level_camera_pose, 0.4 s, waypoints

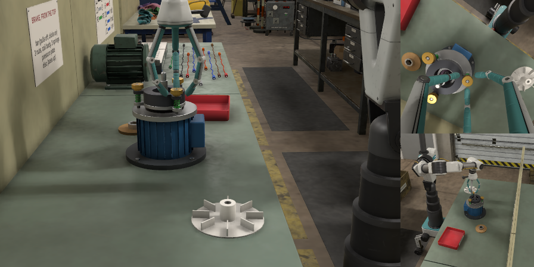R -56 285 1142, 0 100 0, 5 0 -100, 44, tips 0 -28 199, 25 14 200, -25 14 200. Base. Camera 466, 0 32 95, 100 1 0
R486571536500600500505500400044t500500500i500500500m500500500 B500500500

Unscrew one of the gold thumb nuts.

R486571536500600500506500400031t500507500i494496500m506496500
